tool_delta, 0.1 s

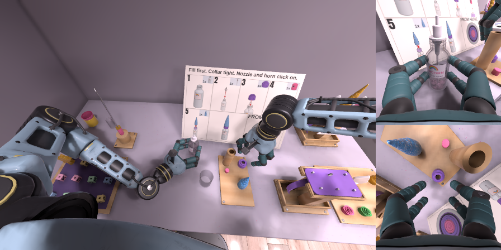R 225 485 246, 0 100 0, -59 0 80, 43, tips 19 -30 131, 19 30 131, -19 30 131, -19 -30 131. L 21 512 288, 68 15 72, 73 0 -68, 33, tips 19 24 131, 19 -26 131, -19 -26 131, -19 25 131. Base. Head 17 52. Camera 559, 0 79 62, 100 0 0

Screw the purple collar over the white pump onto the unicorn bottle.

R500500504500500500501t500500500i500500500m500501500r500499500 L499500501500500500485t500479492i500532486m500533486r500468486 B500500500
